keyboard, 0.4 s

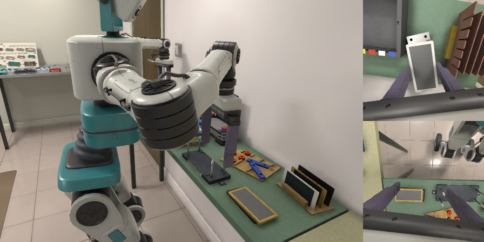R 104 323 596, 0 100 0, -33 0 94, 128. L -106 372 1576, 0 100 -1, -68 0 73, 69. Base. Camera 500, 1 37 93, 100 -2 0

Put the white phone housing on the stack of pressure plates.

L> a1 f53 w3 x4
